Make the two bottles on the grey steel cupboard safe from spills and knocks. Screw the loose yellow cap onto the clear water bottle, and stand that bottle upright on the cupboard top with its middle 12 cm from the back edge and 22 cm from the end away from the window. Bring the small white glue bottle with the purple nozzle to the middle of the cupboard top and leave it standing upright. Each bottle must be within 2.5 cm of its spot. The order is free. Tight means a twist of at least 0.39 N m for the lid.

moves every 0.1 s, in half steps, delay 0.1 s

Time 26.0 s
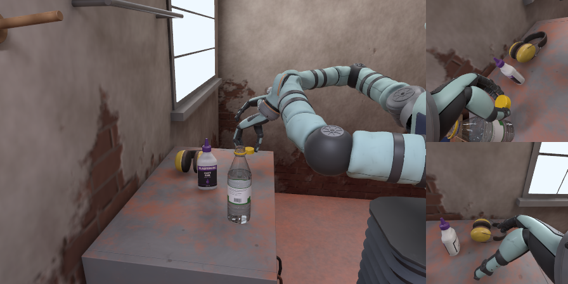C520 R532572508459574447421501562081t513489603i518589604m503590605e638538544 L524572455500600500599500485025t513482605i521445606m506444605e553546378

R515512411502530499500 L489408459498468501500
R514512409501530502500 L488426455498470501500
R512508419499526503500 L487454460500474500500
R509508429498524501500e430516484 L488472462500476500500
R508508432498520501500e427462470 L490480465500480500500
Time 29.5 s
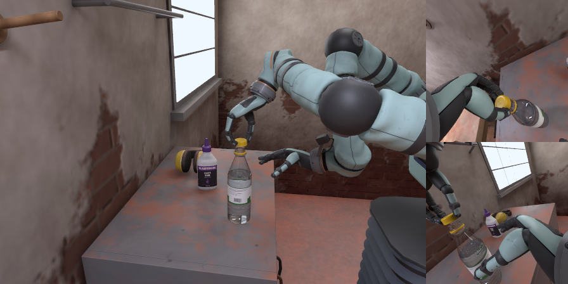C520 R532584433408536485484500599081t513489603i518589604m503590605e582509452 L516562430500600500592500540025t513482605i520445605m506444605e553527367

R440524491498498501500
R449520491
R461514495
R472508496
R486502497
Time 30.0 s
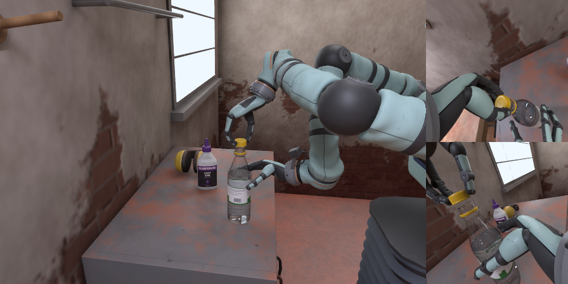C520 R518590430408536484483500599081t513489603i518589604m503590605e578518452 L516562430500600500592500540025t513482605i520445605m506444605e554527367

hold
R503498501
Rt500503501i500497501m500497500
Rt500505501i500495501m500495500
hold
Rt500505501i500494500m500495500
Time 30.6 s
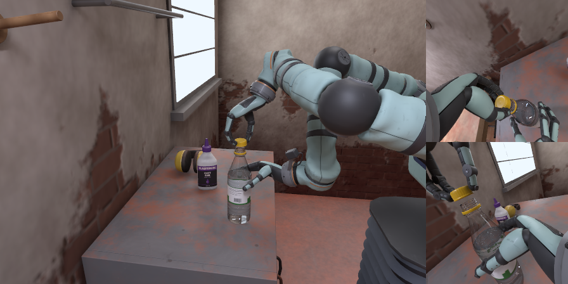C520 R517590430408536484483500599079t513493604i518585605m503586605e578518452 L516562430500600500592500540025t513482605i520445605m506444605e554527367

Rt500505500m500495500
Rt500508501i500496501m500498500
Rt500501500i500499500m500498500
Rt500499500
Rt500498500
Ri500501500m500499500
Lt500489498i500505499
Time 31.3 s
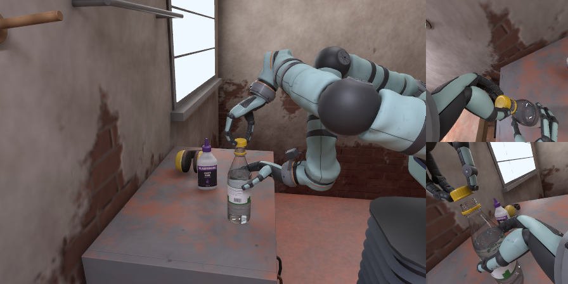C520 R517590430408536484483500599070t513498605i518580605m503581605e578518452 L516562430500600500592500540025t513482605i520445605m506444605e554527367

hold
hold
L503498501
L501502502
L503504501
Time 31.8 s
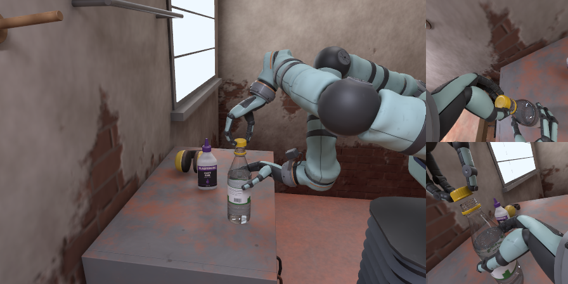C520 R517590430408536484483500599071t513498605i518581605m503581605e578518452 L515563430500600500592500540025t512481605i521445606m506443605e553527367

L503504501
L503506501t502490498
Rt500501500i500498500m500497500 L504506500
Rt500503500i500496500m500495500 L504506500
Ri500496500m500495500 L503506501
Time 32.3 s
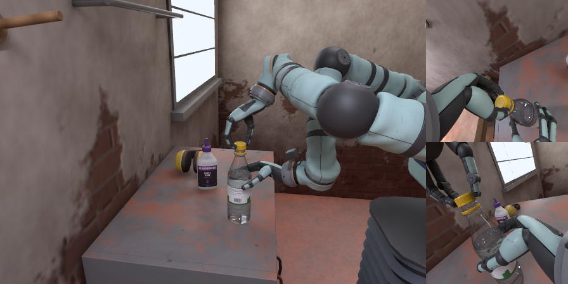C520 R517590430408536484483500599067t513499605i518579605m503579605e578518452 L515565430500600500592500540025t513481605i521444606m506443605e553528367

Rt500503500i500496500m500495500 L503504501
Rt500503500i500496500m500495500
Ri500496500m500495500
Rt500503500i500496500m501500500
Rt500504500m500499500
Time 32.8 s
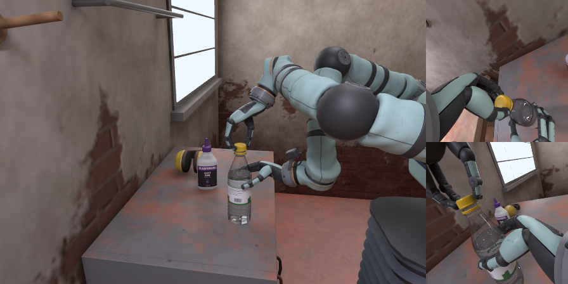C520 R517590430408536484483500599060t513502605i517574605m503573605e578518452 L515566430500600500592500540025t513481605i521444606m506443605e553529367

Rt500517500i500491500m500495499
Rt501528498i500483499m500490499
Rt501530496i500481498
R501498502t501530495i500480497m500489498
Rt501530495m500489498
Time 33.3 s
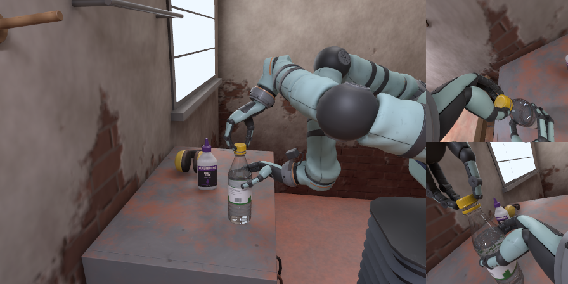C520 R517590430408536484483500599053t513506605i518571605m503571605e578518452 L515566430500600500591500540025t513481605i521444606m506443605e553529367

Ri499481497m500489498
hold
L502498499500514500500t502488497i498507498m499505499
L502500499500540500500t502487497
L503500501500566500500
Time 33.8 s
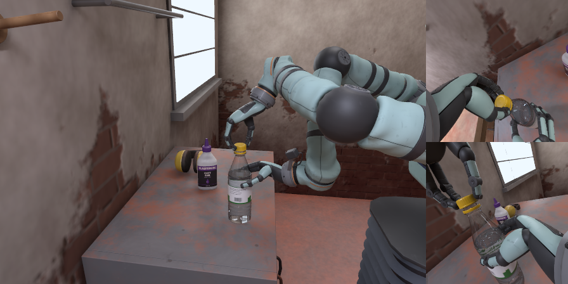C520 R517590430408536484483500599050t513507605i517570605m503570605e578518452 L515566430500600500596500527025t515481605i520444606m505444605e552532363

L503498501500586500500i499508498
L502500499500594500500t500487497e488586446
L502500499500598500500
L503498501500598500500
L503498501500598500500
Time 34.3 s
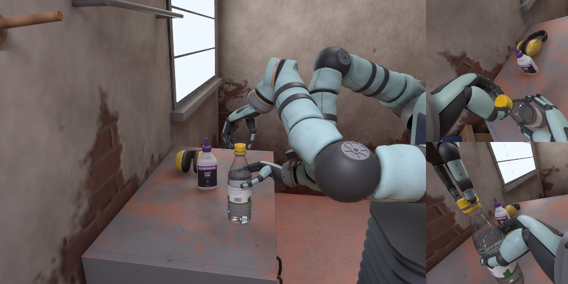C520 R517590430408536484483500599050t513507605i517570605m503570605e578518452 L516566430500600500583500444025t515481604i520444606m505444605e549551351

L503498501500598500500e503550501
L503498501502598499500t499488497
L503498501500598500500
L503498503500598500500
L503498503500598500500
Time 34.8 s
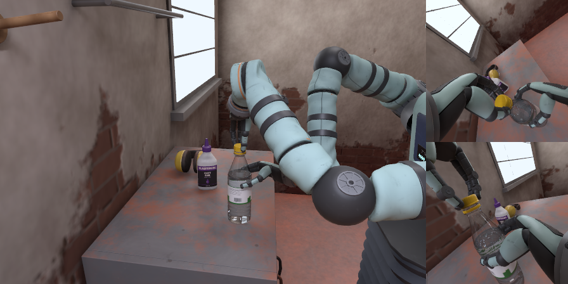C520 R517590430408536484483500599050t513507605i517570605m503570605e578518452 L516566430501600500503500400025t514481604i520444606m505444605e550557356

L503498503501596502500
L505496502501588502500
L504496500501576502500
L504496500499552503500t499494499i499504499m500503499
L504496500498522501500t501500500i500500501m500501500
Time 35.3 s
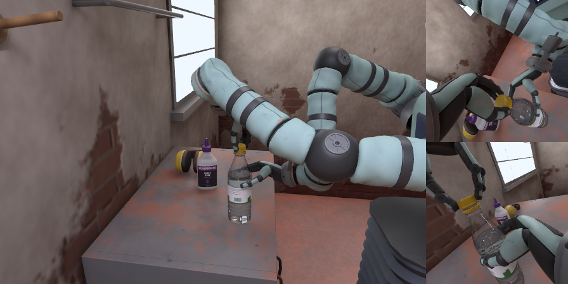C520 R517590430408536484483500599050t513507605i517570605m503570605e578518452 L516566431500600501434501425025t514481604i520444606m505443605e552547372

Lt500501500i500499500m500499500
Lt500501500i500498500m500498500
Lt500502500i500498499m500497500
Lt500502500i500497500m500497500
Lt499506500i500492500m500493500
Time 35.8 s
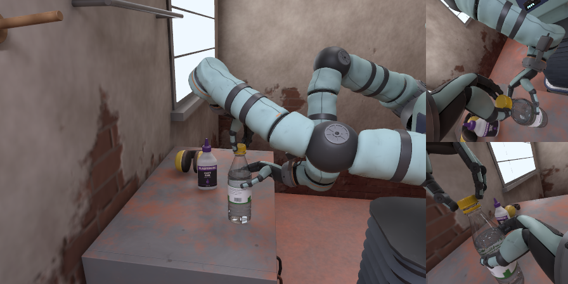C520 R517590430408536484483500599050t513507605i517570605m503570605e578518452 L516566430500600500433500426031t515484605i521441606m505440606e552546373

Lt499504500i500493500
Lt498502500m501496500
Lt499499500
L502498499500494500500t499499500
L502500499500480500500
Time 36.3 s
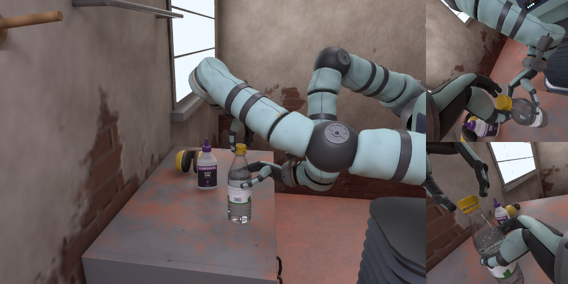C520 R517590430408536484483500599050t513507605i517570605m503570605e578518452 L516566430500600500434500425040t513487605i521434606m505435606e552546373

L501500497500464500500
L501498497500448500500
L504498498500432500500e493546447
L504498498500416500500
L502496499500406500500
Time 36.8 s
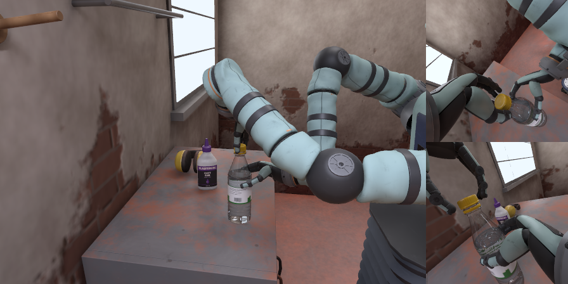C520 R517590430408536484483500598050t513507605i517570605m503570605e578518452 L516566430500600499485499401040t513487605i521434606m506435606e550556358

L503496501500404500500
L503498503501404502500e500500463
L503498503500402500500
L503496503502402499500
L503496503500402500500e498458512
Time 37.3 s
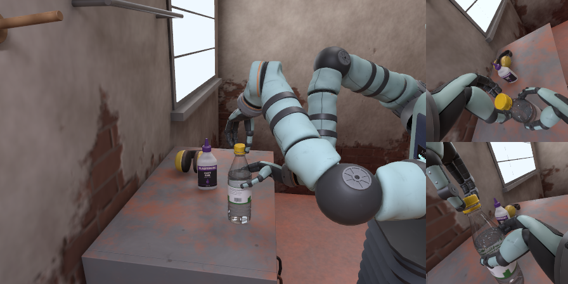C520 R517590430408536484483500599050t513507605i517570605m503570605e578518452 L516566430500600500571500429040t513487605i521434606m506435606e550553349

L503498503500402500500
Rt500527495i500482498 L503496503500402500500
L503496501500402500500
L503496503500402500500
L503496503501410502500
